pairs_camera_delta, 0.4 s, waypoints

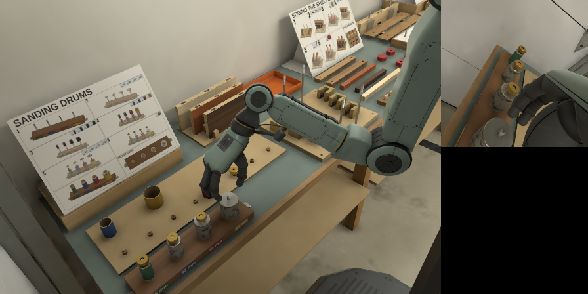R 21 112 970, 8 78 63, -84 39 -38, 56, tips 19 19 148, 30 94 150, 8 94 150, -13 48 80. Base. Camera 815, -9 -77 -63

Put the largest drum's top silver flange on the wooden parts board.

position x=+1 y=+28 z=+7 rotation rx=-0.5 ry=-0.2 rz=+0.2 grip=+1 thumb thumb_x=+0 thumb_y=-1 thumb_z=+0 index index_x=+0 index_y=+0 index_z=+0 ring ring_x=+0 ring_y=+0 ring_z=+0 | base forward=+0 left=+0 turn_left=+0.0
